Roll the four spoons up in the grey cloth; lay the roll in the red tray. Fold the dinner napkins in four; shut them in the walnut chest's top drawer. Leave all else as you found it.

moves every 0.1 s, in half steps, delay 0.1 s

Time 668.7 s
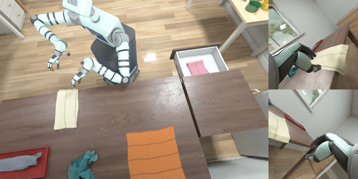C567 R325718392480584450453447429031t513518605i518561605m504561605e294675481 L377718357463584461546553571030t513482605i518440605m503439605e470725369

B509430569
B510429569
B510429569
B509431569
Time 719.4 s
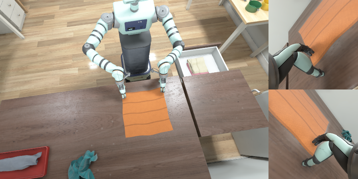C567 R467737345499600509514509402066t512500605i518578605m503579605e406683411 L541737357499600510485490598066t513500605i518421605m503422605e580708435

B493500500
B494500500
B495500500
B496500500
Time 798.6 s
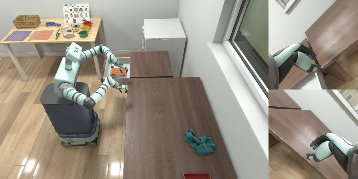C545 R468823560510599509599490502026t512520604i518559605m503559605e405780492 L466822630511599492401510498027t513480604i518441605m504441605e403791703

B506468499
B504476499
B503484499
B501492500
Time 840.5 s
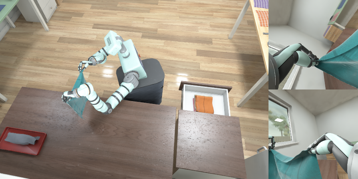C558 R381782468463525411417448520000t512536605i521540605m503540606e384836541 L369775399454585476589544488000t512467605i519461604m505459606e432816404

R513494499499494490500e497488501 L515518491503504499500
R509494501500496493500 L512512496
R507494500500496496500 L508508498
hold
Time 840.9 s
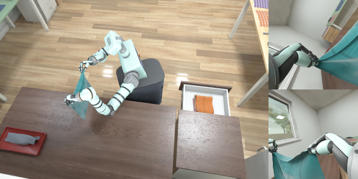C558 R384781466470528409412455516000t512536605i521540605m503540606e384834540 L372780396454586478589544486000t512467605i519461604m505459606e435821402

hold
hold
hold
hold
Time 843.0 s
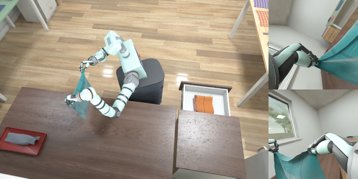C558 R384781466471528409411456515000t512536605i521540605m503540606e384835539 L372781396454586478589544485000t512467605i519461604m505459606e449815394

Le571442486
Re498502503 Le563442495
Le554444501
Le546448506
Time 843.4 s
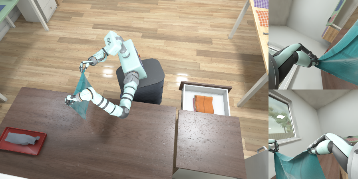C558 R384781466471528409411456515000t512536605i521540605m503540606e384835539 L372781397454586478589544485000t512467605i519462604m505459606e465802391

L503496502e529462507
Le509482504
R501496503
L503496502500500500500
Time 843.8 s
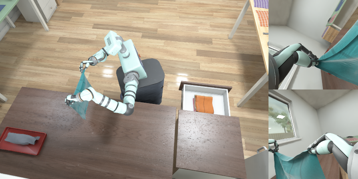C558 R384781466471528409411456515000t512536605i521540605m503540606e384835539 L372781396454586478588544485000t512467605i519462604m505459606e473794392

hold
L502496504
hold
hold
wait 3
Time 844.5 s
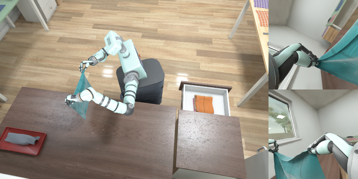C558 R384781466471528409411456515000t512536605i521540605m503540606e384835539 L372781396454586478589544485000t512467605i519462604m505459606e473794392

R501500503499500497500 L499498502499500497500
R500502504499500494500 L498500499499500494500
R498504503497500493500 L497502498499500494500
R498504503497500493500 L496504500498500492500
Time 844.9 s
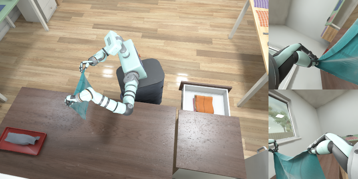C558 R384782466472528408410458515000t512536605i521540605m503540606e385835539 L372782396456587478590542485000t512467605i519462604m505459606e472794392

R498506503498500492500 L497506498498500492500
R498506503498500492500 L497504498498500492500
R500504504498500492500 L497504498498500492500
R500504504500500493500 L497504498498500492500
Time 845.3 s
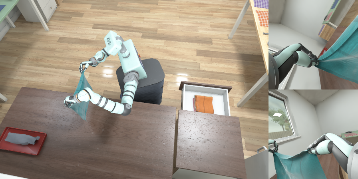C558 R383784466473529408408464515000t512536605i521541605m503540606e386838538 L371784395462589477592536484000t512467605i519462604m505459606e468794392

R500504504500500493500 L498502499499500494500
R500504504499500494500 L499502502499500494500
R501500503 L500500500
hold
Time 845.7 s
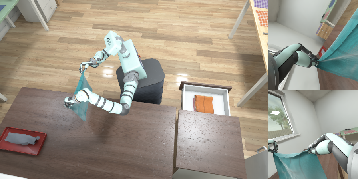C558 R383786467475530408406469516000t512536605i521541605m503540606e387840537 L370785394466591477594531484000t512467605i519461604m505459606e465795392

hold
L502496504
hold
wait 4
R501500503 L501500503
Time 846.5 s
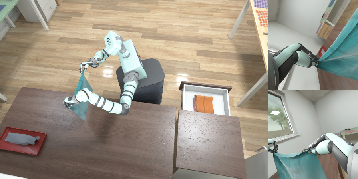C558 R383786467475530408406468516000t512536605i521541605m503540606e387840537 L370785394466591477594531484000t512467605i519461604m505459606e465795392

R500506504e492502512 L501504503
R498512503e492506516 L498510503
R497516505e494512517 L496516502
R495520504e494514520 L496520502
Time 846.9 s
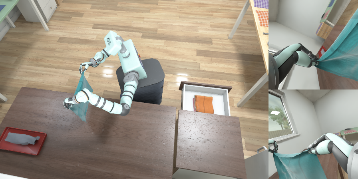C558 R382788467475529408406468516000t512536605i521541605m503540606e387841539 L369788394466591477594531484000t512467605i519461604m505459606e466795392

R495522504e493514522 L493520503
R491518506 L491518503
R487518506 L487516506
R481514507 L481512507499500502500
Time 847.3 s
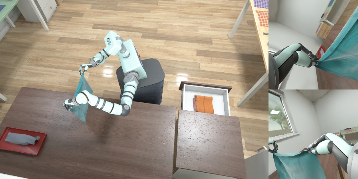C558 R380793467475529408406468516000t512536605i521541605m503540606e386844543 L367793394466591477594531484000t512467605i519461604m505459606e466797392

R473508509 L474510507
R470506509 L471508508
R468508508501500503500e483498537 L470506509501500503500
R468512508e483496541 L468510508
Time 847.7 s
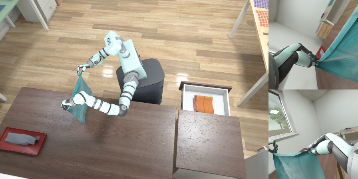C558 R374796468475530408406468515000t512536605i521541605m503540606e383845549 L361796395465591476594532484000t512467605i519461604m505459606e461799392

R467514510501500503500 L466514509501500503500
R465518510 L465518510500500504500
R463522509501500503500 L463522509500500504500
R463524509500500504500 L463522509500500504500
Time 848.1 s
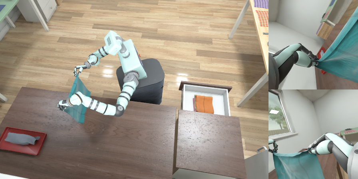C558 R366800470474530408407466515000t512536605i521541605m503540606e381845557 L353800396463590477593534484000t512467605i519461604m505459606e455801393

R463524509e490504541 L463522509
R460524510501500503500 L463524509500500504500
R460526510501500506500 L462528511501500506500
R460528510 L460528510501500506500
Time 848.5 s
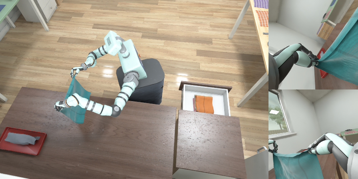C558 R356806471473529408408463515000t512536605i521541605m503540606e379847565 L344806398461589477592537485000t512467605i519462604m505459606e449806395

R457532511500500504500 L459530509500500504500
R457532511501500506500e499502535 L457530511500500504500
R457530511e498498532 L459530512501500506500
R460528510500500504500e500502526 L460530510501500506500
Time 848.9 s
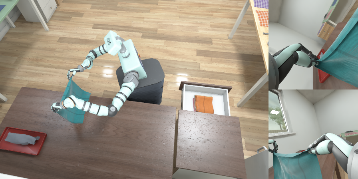C558 R346814473472529408410460515000t512536605i521540605m503540606e379848573 L334814399458588478591539485000t512467605i519462604m505459606e442810398

R460530510501500506500e500506522 L460530510498500506500
R460528510501500506500e500504519 L462528511498500506500
R460526510500500504500e502502516 L463524509501500506500
R463524509500500504500e502502511 L464522508501500506500
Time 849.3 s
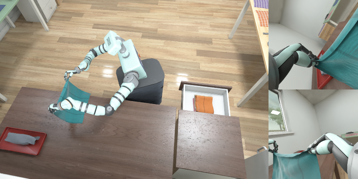C558 R337821474471528408411457515000t512536605i521540605m503540606e379849578 L325821401455586478589543485000t512467605i519462604m505459606e436815401

R465522510501500506500e502502508 L465522510500500507500
R463524509501500506500e501504506 L465524510500500507500
R463524509501500506500e502504504 L466522509501500506500
R466522509501502506500e502504501 L466520509500500504500
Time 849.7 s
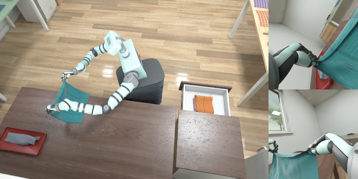C558 R328827476470528409413453514000t512536605i521540605m503540606e379849581 L316827402451585479587547485000t512467605i519462604m505459606e429819406

R468518508500502504500 L470518509498500506500
R477514506500500504500 L478514508
R488506504 L487508506501500503500
R495500504
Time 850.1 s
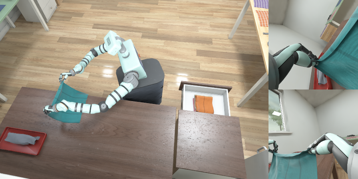C558 R322832477469527409415450514000t512536605i521540605m503540606e380851581 L309831403448583479586549485000t512467605i519462604m505459606e424821411

hold
R503496502
hold
hold
R506500502 L509500504
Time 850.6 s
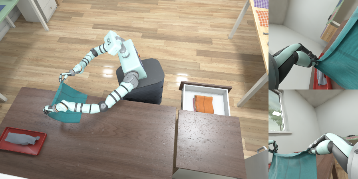C558 R321832477469527409415450514000t512536605i521540605m503540606e380851581 L309832404448583479585550485000t512467605i519462604m505459606e423821412

R513504501 L517504504
R523508501 L528508501
R532512502500502500500 L535512501
R537514502 L541516503501502503500
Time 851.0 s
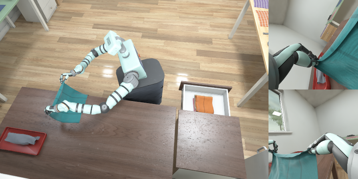C558 R324834477469527409415450514000t512536605i521540605m503540606e381853581 L312833404448583479585550485000t512467605i519462604m505459606e427823409

R537518502e514522504 L544516502
R537518502501502503500e515522503 L544518502
R537518502e516524501 L544518502500502500500
R537520502 L542518501
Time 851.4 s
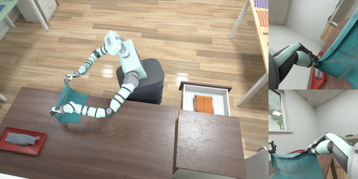C558 R332838477467527409415449516000t512536605i521540605m503540606e384858582 L320838404447582480585551485000t512467605i519462604m505459606e436827402

R539518502 L542518501
R538518503 L543518504500502500500
R537518502500502500500 L543518504
R538518501 L542518501500502500500
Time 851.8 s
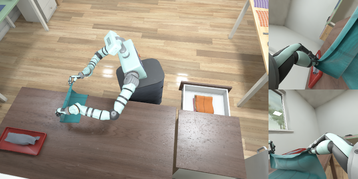C558 R340843477467527410415449516000t512536605i521540605m503540606e389865583 L330842404446582480584551484000t512467605i519462604m505459606e445829397

R537518502499502502500e519520500 L542518501
R537518502 L541518503
R534518503 L538518503500502500500
R531516503 L534516503502502501500
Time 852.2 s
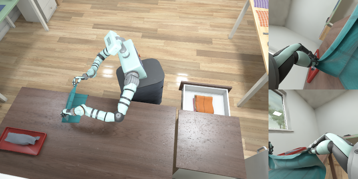C558 R348848477465526410416449517000t512536605i521540605m503540606e394870583 L339847403446582481584552483000t512467605i519462604m505459606e454831394

R528516504502502501500 L532516502502502501500
R527516503 L531516503500502500500
R527516503499502502500 L531516503500502500500
R527516503e516514501 L529516502
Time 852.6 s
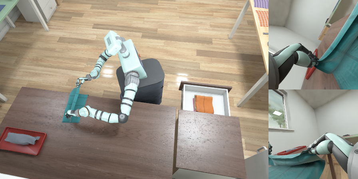C558 R354852478464527411416448518000t512536605i521540605m503540606e399874583 L346852404445582482583552482000t512467605i519462604m505459606e461832392

R527516503e513512501 L529516502500502500500
R526516505500502500500e516512501 L528516504
R526514505 L528514504499502502500
R526512505501502503500 L529514502
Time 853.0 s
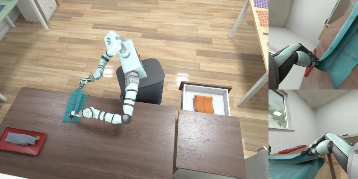C558 R359856478463526411417448519000t512536605i521540605m503540606e403878583 L352856404445582483583552481000t512467605i519462604m505459606e467833391

R524514504 L527514503500502500500
R518510502 L519508503
R511504502 L511504502
R505500503 L506500502
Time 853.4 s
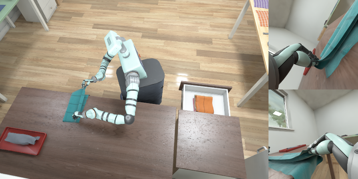C558 R364860478462526411418447519000t512536605i521540605m503540606e407881583 L357859404444581483582553480000t512467605i519462604m505459606e473833390

hold
hold
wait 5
R497494501 L498494503
R493490503 L495490504
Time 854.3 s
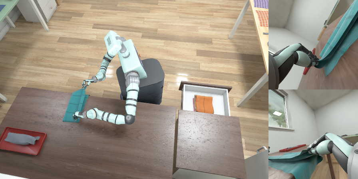C558 R365860478462526411418447519000t512536605i521540605m503540606e407881584 L358860404444581483583553480000t512467605i519462604m505459606e473833390

R490486505 L488484504
R487482506 L482480505
R484480506 L477476506
R481478507 L474472507
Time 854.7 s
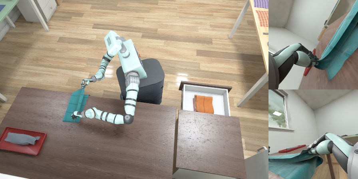C558 R362858479462526411418447519000t512536605i521540605m503540606e405880584 L355857404444581483583553480000t512467605i519462604m505459606e470833391

R478474508 L472470506
R477474506e477482499 L472470506
R478474505499502497500e477482499 L474468507
R480472506498502496500 L473470509499500497500
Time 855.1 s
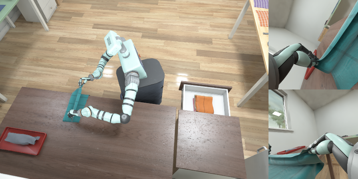C558 R357853480462526411418447519000t512536605i521540605m503540606e402877584 L348852405444581483583553480000t512467605i519462604m505459606e464831391

R478472508498500496500 L472468506499500494500
R478472508499500494500 L472468506
R478472508499500494500 L473470509498500496500
R477472506 L473470509498500496500
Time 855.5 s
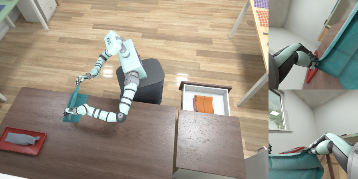C558 R352848481463527411416450520000t512536605i521540605m503540606e398874584 L342846406447583483584550480000t512467605i519462604m505459606e456828393

R477472506499500497500 L471472508499500494500e458486513
R480474506499500494500 L470476507e457484515
R478474508499500494500 L468476508498500496500e458490518
R478476508 L468478508
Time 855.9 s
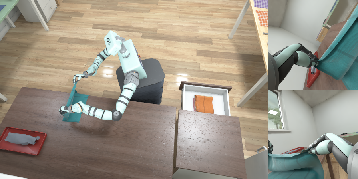C558 R347842481464527411414453521000t512536605i521540605m503540606e394870583 L335841407450585483586547479000t512467605i519462604m505459606e448824395

R482478505499500497500 L471484508499500497500
R485482505 L475486505
R491484503498500499500e486486500 L482488505498500499500
R495490504 L490492505
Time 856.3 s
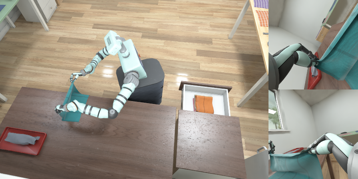C558 R342838482465528411413455521000t512536605i521540605m503540606e391866583 L328838408452586482587545479000t512467605i519462604m505459606e441823399

R498494503
L501494503
hold
hold
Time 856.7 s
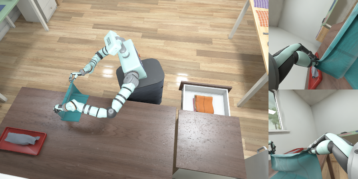C558 R341837482465528411413456521000t512536605i521540605m503540606e389865584 L326837408452586482587544479000t512467605i519462604m505459606e439823400

hold
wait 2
R505500503 L506498502
R509502501 L511502502
R514506500 L513506501
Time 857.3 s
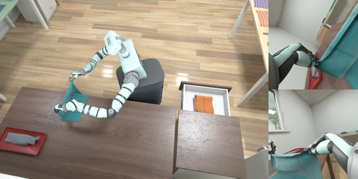C558 R341838482465528411413456521000t512536605i521540605m503540606e390865584 L327837408452586482587544479000t512467605i519462604m505459606e439823399

R519512500502500501500 L517510499501500503500
R522516500501500503500 L523514498
R524518499501500503500 L526516500501500503500
R525520497501500503500 L527518499501500503500
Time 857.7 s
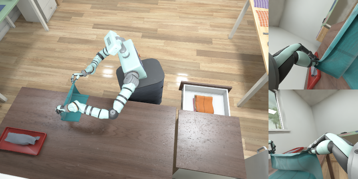C558 R345841482464528411413455521000t512536605i521540605m503540606e392868583 L330840408451585482587545479000t512467605i519462604m505459606e443825397

R525520497500500504500 L527520499501500503500
R527522499e515514503 L526520500501500503500
R527522499501500503500 L526520500501500503500
R526522500502500504500 L526522500502500504500
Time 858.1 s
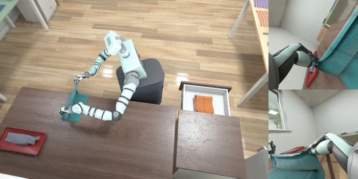C558 R350846481463527411414453521000t512536605i521540605m503540606e396872583 L335845407449584482586548479000t512467605i519462604m505459606e449827395

R524520499 L526522500
R524522499501500503500 L526520500501500503500
R524522499500500504500 L528520501500500504500
R526522500500500504500 L526522500500500504500
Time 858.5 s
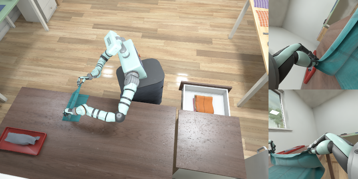C558 R356852480463527411416450520000t512536605i521540605m503540606e401876584 L341851407447583483584550480000t512467605i519462604m505459606e456830393

R526520500501500503500 L526522500
R524520499501500503500e512508503 L526520500501500503500
R524522499501500503500 L526520500
R524522499501500503500 L526522500501500503500
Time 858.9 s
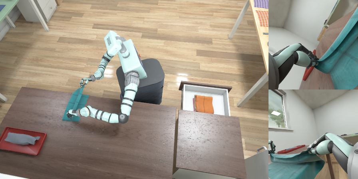C558 R361857480462526411417448520000t512536605i521540605m503540606e405879584 L346856406445582483583552480000t512467605i519462604m505459606e462833392

R524522499501500503500 L526520500501500503500
R522518500501500503500 L523518501501500503500
R518514502 L519514500
R513510501 L513510501
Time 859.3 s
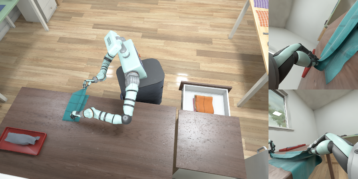C558 R366862479461526412418446520000t512536605i521540605m503540606e409882584 L352861406443581484582554481000t512467605i519462604m505459606e467837392

R509506501 L508504503
L505500503
L503498502
hold
